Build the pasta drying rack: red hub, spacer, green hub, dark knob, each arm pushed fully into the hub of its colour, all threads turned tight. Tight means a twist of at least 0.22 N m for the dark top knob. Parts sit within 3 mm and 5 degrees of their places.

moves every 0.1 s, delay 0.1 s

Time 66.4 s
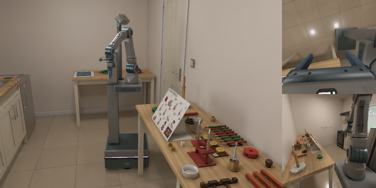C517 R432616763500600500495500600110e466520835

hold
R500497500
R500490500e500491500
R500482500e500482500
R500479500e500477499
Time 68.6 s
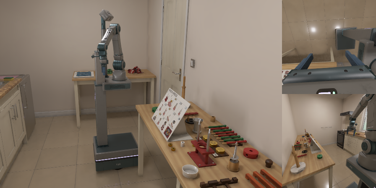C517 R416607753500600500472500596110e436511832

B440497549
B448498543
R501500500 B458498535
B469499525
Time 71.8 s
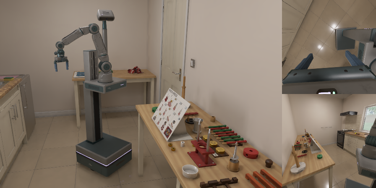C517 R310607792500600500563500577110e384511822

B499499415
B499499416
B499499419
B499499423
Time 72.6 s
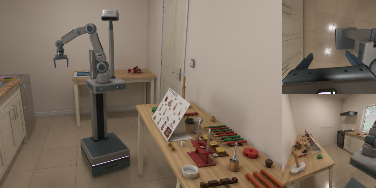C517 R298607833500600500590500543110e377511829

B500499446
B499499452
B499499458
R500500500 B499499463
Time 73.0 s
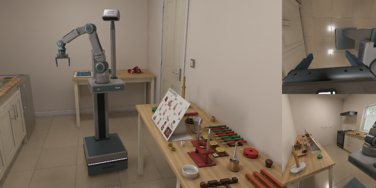C517 R298607847500600500595500530110e376511832

B499499468
B499499476
B499499482
R500500499 B500499489
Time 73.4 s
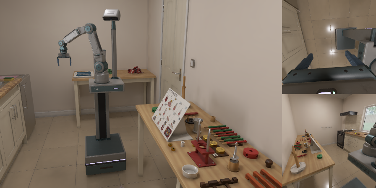C517 R299607854500600500597500523110e376511833

B500499495
B503499499
B509499501
B517499502
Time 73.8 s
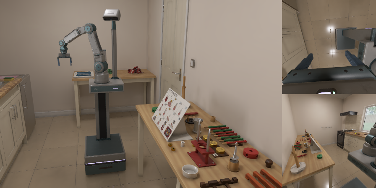C517 R299608855500600500598500521110e376511832

B525499505
B532499509
B540500511
B546500512
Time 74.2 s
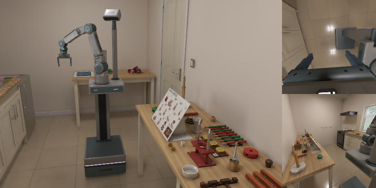C517 R302608844500600500598500520110e378511821

B552500511
B557501510
B563501510
B567502510
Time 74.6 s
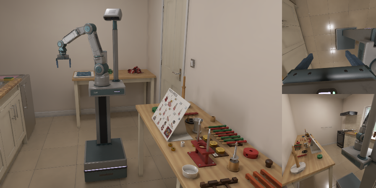C517 R305608824500600500598500521110e381511804

B570502508
B573502507
B575502504
B576502504
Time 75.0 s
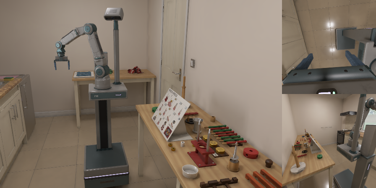C517 R311608794500600500598500522110e387511776

B576502503
B576502501
B575502499
B573502499
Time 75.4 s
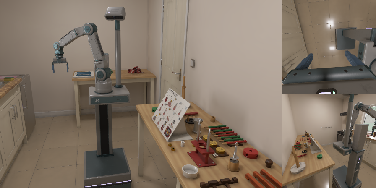C517 R318607763500600500597500523110e394511746

B570502498
B567501497
B563501496
B558501497
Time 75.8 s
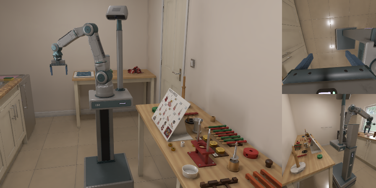C517 R324607734500600500597500523110e400511717

B552501498
B546501498
B539501497
B532501498
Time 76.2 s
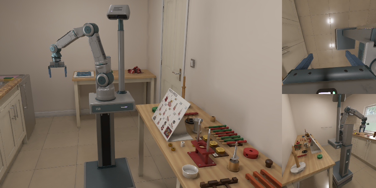C517 R329607714500600500597500523110e405511696

B525501497
B518501497
B510501497
hold
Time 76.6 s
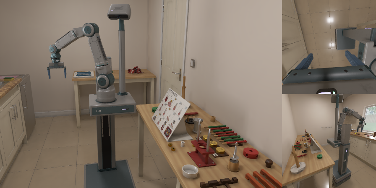C517 R331607705500600500597500523110e408511684

hold
hold
hold
hold
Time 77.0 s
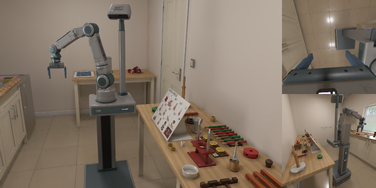C517 R331607705500600500598500522110e408511684

hold
hold
hold
hold
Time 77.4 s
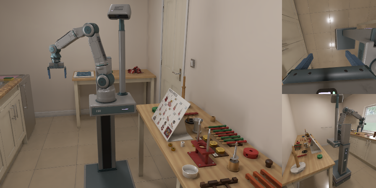C517 R331607705500600500597500523110e408511684

hold
B500500500
B501500503
B503500509
B507500517
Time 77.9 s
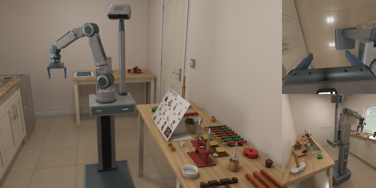C517 R331608704500600500597500523110e408511684

B510500524
B512500529
R500500499 B514500535
B517501542
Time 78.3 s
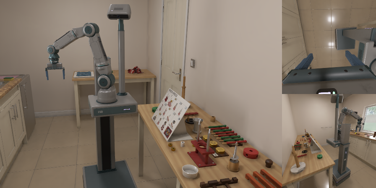C517 R332608691500600500595500532110e410511677

B520501549
B522501554
B524501559
B526501565
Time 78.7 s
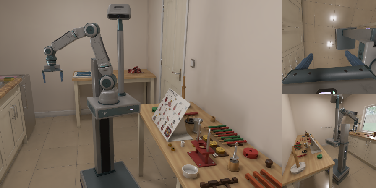C517 R335608670500600500590500544110e414511669

R501500499 B528502571
B529502575
B530502579
B532502581
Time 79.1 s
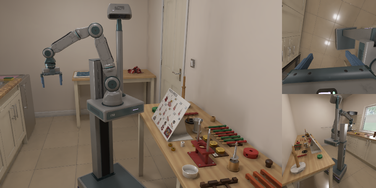C517 R347608635500600500577500564110e425511652

B533503585
B534503588
B534503588
B534503587
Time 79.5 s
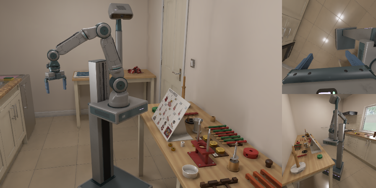C517 R365608607500600500561500579110e436511642

B534503588
B534503588
B533503587
B532503585
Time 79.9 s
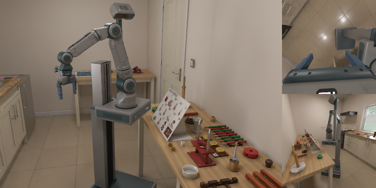C517 R393608580500600500539500592110e453511632

B532503583
B531503578
B529503575
B527503570
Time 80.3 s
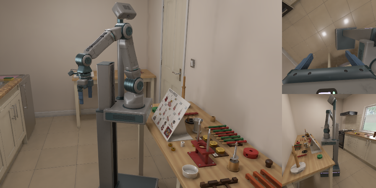C517 R429608561500600500513500599110e475511626

B526503565
B524502559
B522502553
B519502547
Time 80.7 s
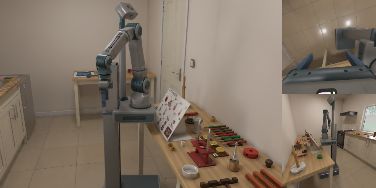C517 R456608553500600500495500600110e490511626

B517502542
B515501536
R499500500 B512501529
B509501523
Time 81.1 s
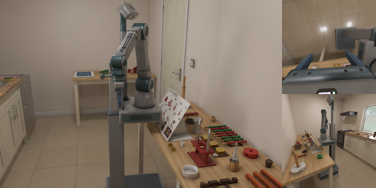C517 R474608551500600500483500599110e499511627

B506501517
R499500500 B504501511
hold
hold
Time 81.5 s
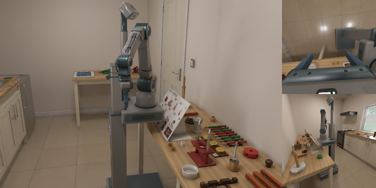C517 R478608551500600500480500598110e501511627

hold
hold
hold
R513502497500497500500 B500500500
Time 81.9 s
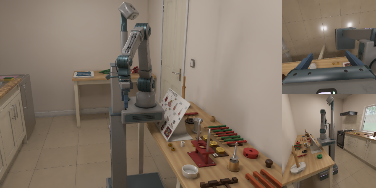C517 R478608551500600500480500598110e501511627

R529503494500494500500
R548505492500490501500
R559507490499487502500
R566508490499484503500
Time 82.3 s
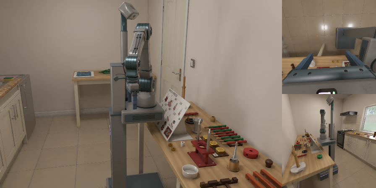C517 R492609548499600500471500596110e503511627

R568507491499483503500
R569507492498483503500
R568507493497482503500
R568508494497482504500
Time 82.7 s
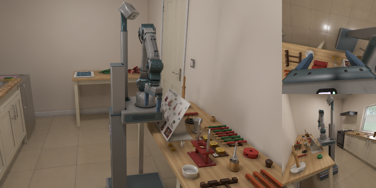C517 R519612544495600497449500586110e509512623

R568508495496482504500
R569509497495481504500e518507484
R569509499495480504500
R568511500494480505500
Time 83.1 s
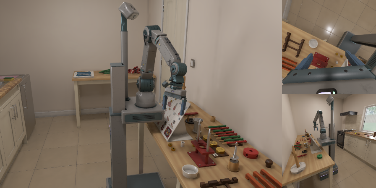C517 R550616541490599489425500567110e518515615

R568512502493480505500
R568513504492480504500
R567514506491480504500
R567517508490480503500
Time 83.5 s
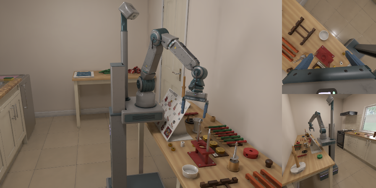C517 R575621542488597477411499546110e528519611

R567519510490481503500
R565521512490481502500
R564523514490481501500e537519497
R562527517490482501500
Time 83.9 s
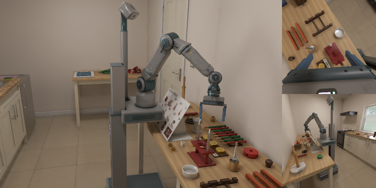C517 R602629545492592461402500520110e543525608

R561529518490483500500
R559532520490484500500
R557534521491485499500
R554537522492487499500
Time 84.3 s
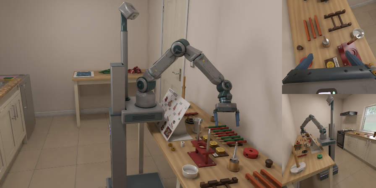C517 R630643553503585447400500494110e565538609

R552540522493488498500
R550542522493489498500
R549544522494490498500e538543511
R546545522495492499500
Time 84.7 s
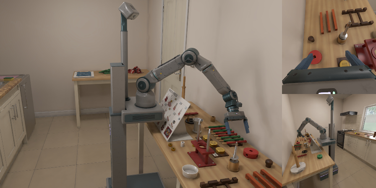C517 R649658561512580441402500480110e578549613

R541543520497493499500
R532535515498495499500
R522524510498497499500
R511512504
